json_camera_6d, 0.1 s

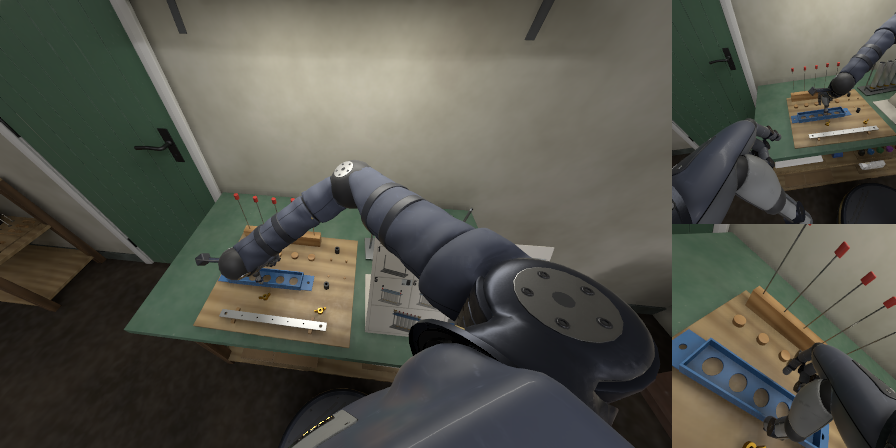R -226 145 713, 0 69 73, 10 -72 68, 41, tips 15 8 124, 16 85 126, 6 43 74, -10 40 66, -21 39 59. L -480 235 270, 49 56 66, 9 73 -68, 72, tips 15 12 123, 16 -105 124, 6 -43 74, -10 -40 66, -22 -39 60. Base. Head -35 47. Camera 690, 0 -68 -73
{"right": {"position": [-0.226, 0.145, 0.713], "rotation": [-0.995, -0.069, 0.066, 0.095, -0.722, 0.685], "gripper": 0.041, "thumb": [0.015, 0.008, 0.124], "index": [0.016, 0.085, 0.126], "middle": [0.006, 0.043, 0.074], "ring": [-0.010, 0.040, 0.066], "little": [-0.021, 0.039, 0.059]}, "left": {"position": [-0.480, 0.235, 0.270], "rotation": [0.865, -0.394, -0.310, 0.088, 0.728, -0.680], "gripper": 0.072, "thumb": [0.015, 0.012, 0.123], "index": [0.016, -0.105, 0.124], "middle": [0.006, -0.043, 0.074], "ring": [-0.010, -0.040, 0.066], "little": [-0.022, -0.039, 0.060]}, "base": [0.000, 0.000, 0.000], "head": [-0.609, 0.820]}

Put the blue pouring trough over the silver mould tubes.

{"right": {"position": [-0.233, 0.168, 0.736], "rotation": [-0.995, -0.078, 0.067, 0.103, -0.727, 0.679], "gripper": 0.042, "thumb": [0.015, 0.008, 0.124], "index": [0.016, 0.085, 0.126], "middle": [0.006, 0.044, 0.073], "ring": [-0.010, 0.040, 0.066], "little": [-0.021, 0.039, 0.059]}, "left": {"position": [-0.479, 0.234, 0.270], "rotation": [0.865, -0.394, -0.310, 0.088, 0.728, -0.680], "gripper": 0.072, "thumb": [0.015, 0.012, 0.123], "index": [0.016, -0.106, 0.124], "middle": [0.006, -0.043, 0.074], "ring": [-0.010, -0.040, 0.066], "little": [-0.022, -0.039, 0.060]}, "base": [0.000, 0.000, 0.000], "head": [-0.608, 0.820]}
